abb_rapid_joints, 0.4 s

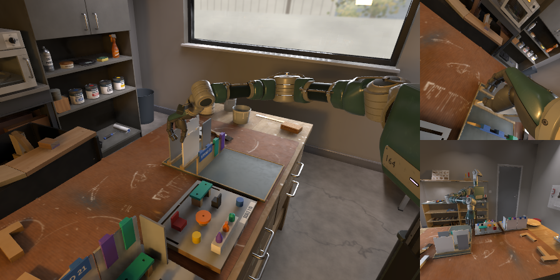R joints 69 60 -68 82 48 -70 58, 644 -404 184, 0 0 -100, 84 -54 0, 19, tips 15 30 125, 24 64 125, 7 64 125, -10 40 66, -21 39 59. Torso joints 799. Base. Camera 536 458 656, -2 -87 -49, -100 0 2
MoveAbsJ [68.5,59.5,-68.4,82.2,47.8,-70.0,58.0], vmax, fine, tool0;
g_MoveTo 19.3;
Set_thumb [15.2,29.6,124.7];
Set_index [23.7,63.8,125.1];
Set_middle [6.6,64.0,125.4];
Set_ring [-10.0,40.1,66.1];
Set_little [-21.0,39.5,59.1];
Set_torso [799.4];
Set_base [0.0,0.0,0.0];

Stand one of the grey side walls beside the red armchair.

MoveAbsJ [72.8,58.8,-67.9,63.5,56.4,-61.9,38.1], vmax, fine, tool0;
g_MoveTo 19.2;
Set_thumb [15.3,29.5,124.7];
Set_index [23.6,63.9,125.6];
Set_middle [6.5,63.6,125.7];
Set_ring [-9.8,40.1,65.4];
Set_little [-21.5,39.5,59.3];
Set_torso [798.0];
Set_base [0.0,-0.1,0.0];
